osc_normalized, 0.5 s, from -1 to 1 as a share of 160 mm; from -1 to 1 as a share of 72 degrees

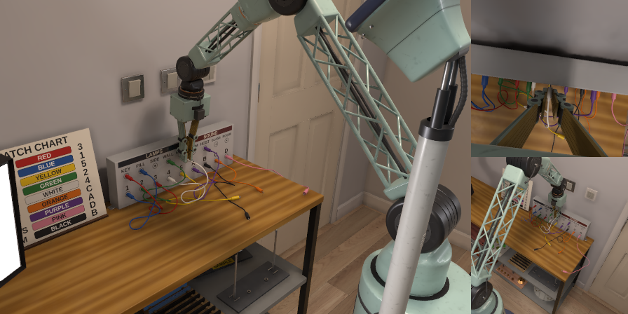R 884 44 139, 12 0 -99, -1 -100 0, 12. Camera -284 1011 849, 62 -66 -43, -71 -70 4

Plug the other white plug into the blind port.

[0.072, -0.002, 0.001, 0.000, 0.000, 0.000, 1.00]
